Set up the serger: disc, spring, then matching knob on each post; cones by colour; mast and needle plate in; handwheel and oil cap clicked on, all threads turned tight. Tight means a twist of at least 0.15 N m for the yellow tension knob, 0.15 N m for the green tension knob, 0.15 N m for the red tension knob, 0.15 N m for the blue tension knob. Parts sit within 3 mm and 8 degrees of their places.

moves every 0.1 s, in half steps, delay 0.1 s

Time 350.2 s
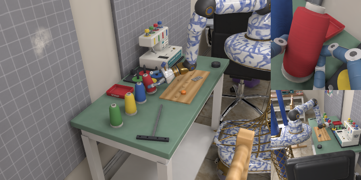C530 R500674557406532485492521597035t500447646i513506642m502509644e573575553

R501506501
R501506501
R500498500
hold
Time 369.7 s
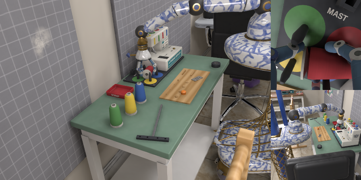C530 R495674597499600493562506578057t500470647i523513647m453527647e571582591

Ri495497500
Ri495497500
Ri495497500
Rt500505499i494497497m507496500
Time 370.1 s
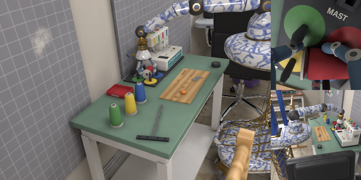C530 R495674597499600493562506578055t500467647i517509647m453527647e571582591

Rt500514496i485492491m519489498
Rt500521492i477488484m529483494
Rt500520491i477489484m531482492
Ri480494488m532480491
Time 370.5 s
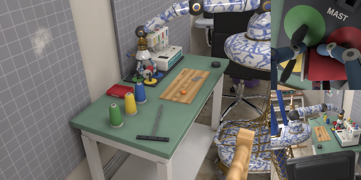C530 R495674597499600493562506578045t500474645i512502643m454528647e571582591

Rt500516493i482498492m529479493
Ri482499492m528477493
Ri482500491
hold
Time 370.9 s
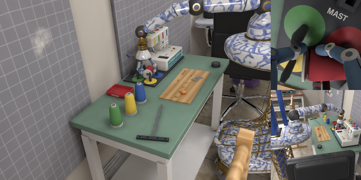C530 R495674597499600493562506578045t500474645i511502643m454529647e571582591

hold
R501492499i482501491m529478492
R500488497
R500486497i482501492m530478492
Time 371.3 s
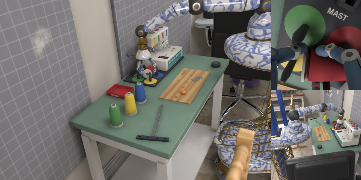C530 R495673597499600493562506578045t500475645i510503643m452527647e571581591

R500486497
R500484497
R500486497e500492503
R501492499i483501492m532480492e500496506
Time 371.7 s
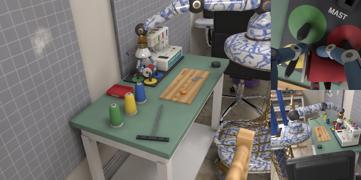C530 R495671596499600493562506578045t500476644i510505643m450526646e571579591

Re498500504
hold
Rt499513495m533481493
R499496499
R500486497t499512495i484501493
